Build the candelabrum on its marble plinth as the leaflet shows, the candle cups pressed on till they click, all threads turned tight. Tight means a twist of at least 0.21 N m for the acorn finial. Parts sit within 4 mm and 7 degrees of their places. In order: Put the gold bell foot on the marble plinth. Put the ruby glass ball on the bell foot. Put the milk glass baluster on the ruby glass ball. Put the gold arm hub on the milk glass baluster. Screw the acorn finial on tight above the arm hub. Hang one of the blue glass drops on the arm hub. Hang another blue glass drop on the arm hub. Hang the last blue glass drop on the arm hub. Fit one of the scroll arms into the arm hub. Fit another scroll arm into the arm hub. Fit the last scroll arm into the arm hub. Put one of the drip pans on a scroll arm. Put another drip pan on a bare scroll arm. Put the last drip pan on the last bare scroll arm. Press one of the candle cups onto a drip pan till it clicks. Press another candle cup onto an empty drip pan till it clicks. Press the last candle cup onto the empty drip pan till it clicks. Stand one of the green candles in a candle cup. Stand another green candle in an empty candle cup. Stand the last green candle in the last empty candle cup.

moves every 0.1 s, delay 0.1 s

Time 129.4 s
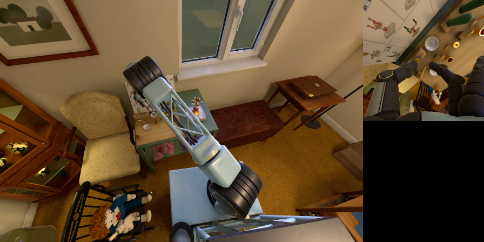C555 R423710434504600498583496444027t500474676i530625657m500524678r470625657e469577349 E493554

R494514500501499502500
R499508500
R500503500500500501500
R500501500
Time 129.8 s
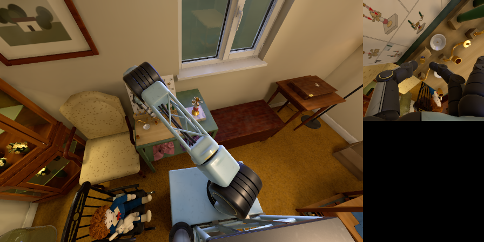C555 R420715434503600499583497445027t500474676i530625657m500524678r470625657e466583350 E493554

hold
hold
hold
hold
R500508500
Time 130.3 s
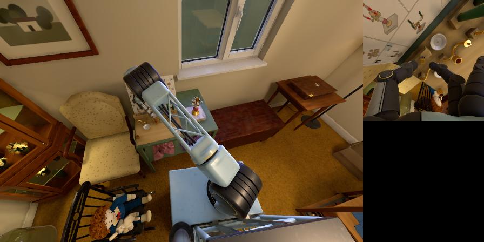C555 R420715434503600499583497444027t500474676i530625657m500524678r470625657e466583351 E493554

R500515500t500501500m500498500
R500519499t500505500m500495500
R500515500
R500508500500500501500t500505500m500495500
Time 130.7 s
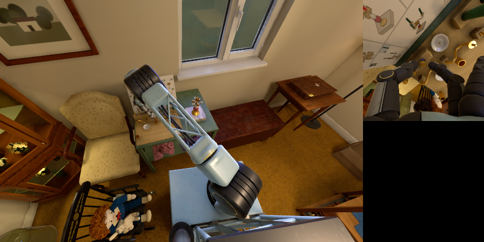C555 R420721434503600499583497444023t500476676i530625657m500522678r470625657e466586351 E493554

Rt500501500m500499500
Rt500504499i500499501m500492498r500497503
Rt500501500i500500499m500499500r500500501
Rt500504500m500496500
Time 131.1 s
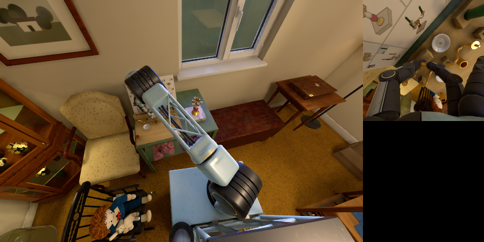C555 R419722434502600499583498444014t500479675i530624657m500517677r470624657e465587352 E493554

Rt500502499i500500499m500497499
Rt500508497i500499500m500487495r500497503
Rt500513494i500497502m500478489r500494505
Rt500515494i500495504m500476489r500490508
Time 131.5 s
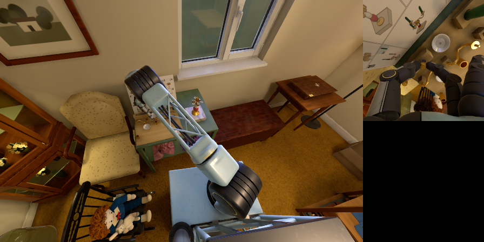C555 R420722434502600499583498444011t500481675i530618663m500515677r470623659e466587352 E493554

Rt500515494i500495504
Ri500497502r500492506
Ri500498502r500492505
Ri500498501r500492505
